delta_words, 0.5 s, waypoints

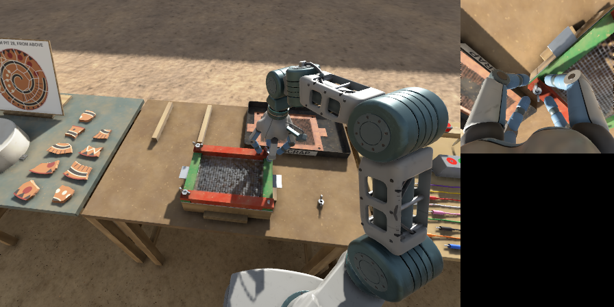R 135 582 506, 0 100 0, -100 0 9, 48, tips 0 -33 157, 32 0 158, 0 34 158, -33 0 157. Base. Head 9 50. Camera 688, 0 77 64, 100 0 0

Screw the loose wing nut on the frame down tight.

R close 20t500510500i489500500m500489500r509500500 B500500500
